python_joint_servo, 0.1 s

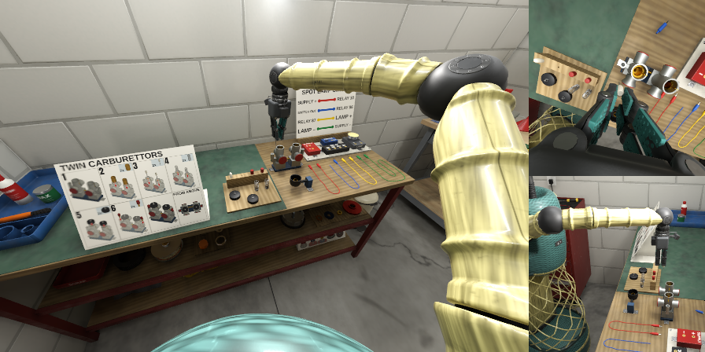R joints 118 17 63 73 121 83 21, 874 -15 233, 0 1 -100, 44 -90 0, 11. Torso joints 594. Camera 136 4 591, 77 4 -63, 6 -100 0
arm.servo_j([2.064, 0.302, 1.107, 1.267, 2.113, 1.444, 0.365])
arm.gripper.move(0.011)
torso.move(0.594)

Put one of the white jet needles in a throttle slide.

arm.servo_j([2.051, 0.319, 1.095, 1.179, 2.112, 1.476, 0.314])
arm.gripper.move(0.009)
